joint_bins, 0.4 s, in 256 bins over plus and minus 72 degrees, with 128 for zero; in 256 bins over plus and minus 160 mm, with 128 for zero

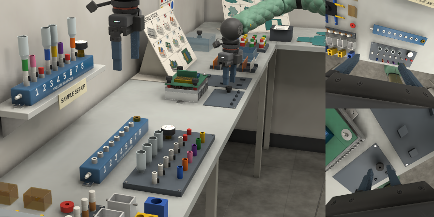R joints 91 63 -101 130 -97 81 -90, 579 -261 50, 0 0 -100, -38 -93 0, 38. L joints -21 121 21 101 118 -81 21, 693 556 329, 0 0 -100, 0 -100 0, 110. Torso joints 645. Base. Camera 195 1803 678, 29 -90 -34, -95 -31 0

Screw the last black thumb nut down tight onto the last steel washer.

128 128 128 128 128 128 128 89 128 128 128 128 128 128 128 255 128 128 128 128
